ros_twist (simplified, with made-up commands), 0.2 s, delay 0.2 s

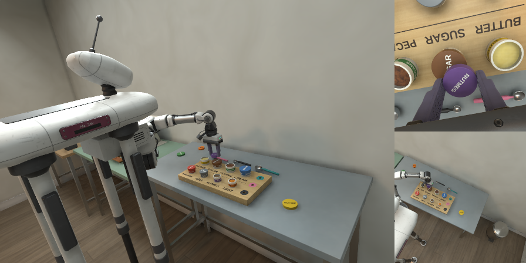R 666 -40 110, 0 -1 -100, 0 100 -1, 46. Base. Camera -228 -841 649, 67 68 -31, 67 -73 -16

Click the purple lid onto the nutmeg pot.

twist: {linear: {x: -0.174, y: -0.147, z: 0.001}, angular: {x: 0.00, y: 0.00, z: 0.00}}
gripper: {position: 0.035}
cmd_vel: {linear: {x: 0.000, y: 0.000}, angular: {z: 0.00}}
